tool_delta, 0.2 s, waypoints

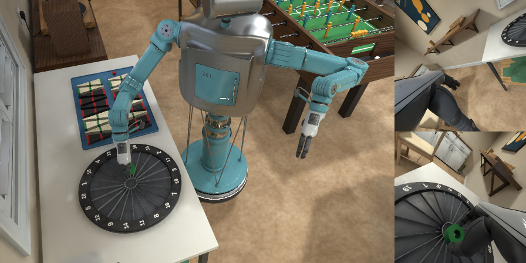R -254 1057 740, 0 100 7, 9 6 -99, 27, tips 15 18 124, 15 75 126, 6 45 63. L 416 878 737, 0 100 0, 32 0 95, 96, tips 15 12 123, 21 -106 124, 4 -106 125. Base. Camera 1149, 2 74 67, 100 -3 0

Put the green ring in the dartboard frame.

R500527525494500521485t500510498i501490499 L500500500 B500500500
